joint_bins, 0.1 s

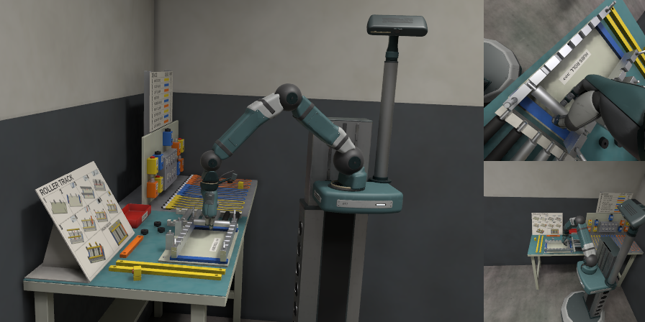R joints 81 42 95 41 -73, 113 -508 50, -59 5 -81, 79 -14 -59, 13, tips 15 27 125, 15 67 126, 6 43 69. Torso joints 645. Base. Camera 1882 -541 628, -98 7 -19, 7 100 4

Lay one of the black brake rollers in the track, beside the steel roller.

127 127 128 129 127 33 128 128 128 128 128 128 128 128 129 128 128 128 128
